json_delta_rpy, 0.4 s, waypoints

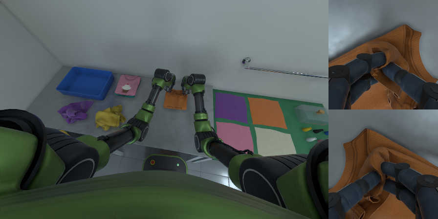R 645 -103 62, 5 3 -100, -88 -46 -6, 0, tips 0 -12 145, 12 5 147, -12 4 146. L 656 11 63, 4 -3 -100, 79 -61 5, 0, tips 0 8 145, 12 -5 147, -12 -4 146. Base. Head 5 62. Camera 99 5 784, 46 4 -88, 9 -100 0

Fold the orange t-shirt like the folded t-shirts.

{"right": {"position": {"x": -36.0, "y": 2.8, "z": 43.7}, "rotation": {"roll": 0.0, "pitch": 0.1, "yaw": -0.9}, "thumb": {"thumb_x": 0.0, "thumb_y": 18.9, "thumb_z": -8.6}, "index": {"index_x": 0.0, "index_y": -14.2, "index_z": -6.7}, "middle": {"middle_x": 0.0, "middle_y": -13.4, "middle_z": -6.7}}, "left": {"position": {"x": -37.1, "y": 3.1, "z": 43.7}, "rotation": {"roll": 0.0, "pitch": 0.1, "yaw": 0.5}, "thumb": {"thumb_x": 0.0, "thumb_y": -15.9, "thumb_z": -8.0}, "index": {"index_x": 0.0, "index_y": 14.1, "index_z": -7.2}, "middle": {"middle_x": 0.0, "middle_y": 13.0, "middle_z": -6.4}}, "base": {"forward": -0.7, "left": 0.0, "turn_left": 0.0}}
